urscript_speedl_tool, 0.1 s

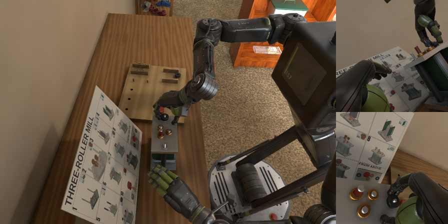R 32 680 576, -1 100 0, -88 -1 47, 42, tips 17 21 124, 24 75 125, 8 81 126, -10 41 66, -21 39 59. L 29 733 357, -54 60 59, 48 80 -36, 96, tips 15 12 123, 21 -106 124, 4 -106 125, -13 -107 122, -28 -104 102. Base. Camera 839, 4 74 67, 100 -5 0

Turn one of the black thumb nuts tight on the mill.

speedl(in_tool([-0.082, -0.001, -0.004, 0.00, 0.00, 0.00]), a=5) # right
rq_move(150) # right
set_thumb([0.000, 0.000, 0.000]) # right
set_index([0.000, 0.000, 0.000]) # right
set_middle([-0.007, -0.011, -0.007]) # right
set_ring([0.000, 0.000, 0.000]) # right
set_little([0.000, 0.000, 0.000]) # right
speedl(in_tool([0.004, -0.003, 0.000, 0.00, 0.00, 0.00]), a=5) # left
rq_move(0) # left
set_thumb([0.000, 0.000, 0.000]) # left
set_index([0.000, 0.000, 0.000]) # left
set_middle([0.000, 0.000, 0.000]) # left
set_ring([0.000, 0.000, 0.000]) # left
set_little([0.000, 0.000, 0.000]) # left
set_base([0.000, 0.000, 0.00])
